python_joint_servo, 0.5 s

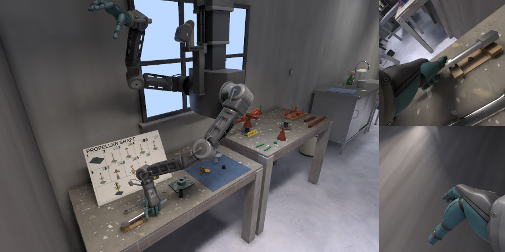R joints 97 12 -34 92 35 -76 37, 566 4 936, 70 42 -58, 56 18 81, 96, tips 15 -12 123, 21 106 124, 4 106 125, -13 107 122. L joints 40 0 -69 48 23 -89 140, 505 60 1, 0 -21 -98, -1 -98 21, 0, tips 64 -96 79, 22 -50 77, 5 -52 81, -12 -48 76. Torso joints 488. Base. Camera 844 896 851, -55 -75 -37, -80 60 -3
right.servo_j([1.693, 0.201, -0.586, 1.603, 0.606, -1.324, 0.649])
right.gripper.move(0.096)
right.move_thumb(0.015, -0.012, 0.123)
right.move_index(0.021, 0.106, 0.124)
right.move_middle(0.004, 0.106, 0.125)
right.move_ring(-0.013, 0.107, 0.122)
left.servo_j([0.702, 0.004, -1.210, 0.833, 0.409, -1.548, 2.446])
left.gripper.move(0.000)
left.move_thumb(0.064, -0.096, 0.079)
left.move_index(0.022, -0.050, 0.077)
left.move_middle(0.005, -0.052, 0.081)
left.move_ring(-0.012, -0.048, 0.076)
torso.move(0.488)
base.move(0.000, 0.000, 0.000)

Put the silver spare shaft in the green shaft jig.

left.servo_j([0.700, 0.012, -1.208, 0.841, 0.410, -1.552, 2.441])
left.move_thumb(0.065, -0.095, 0.080)
left.move_index(0.022, -0.049, 0.072)
left.move_middle(0.005, -0.050, 0.073)
left.move_ring(-0.012, -0.046, 0.071)
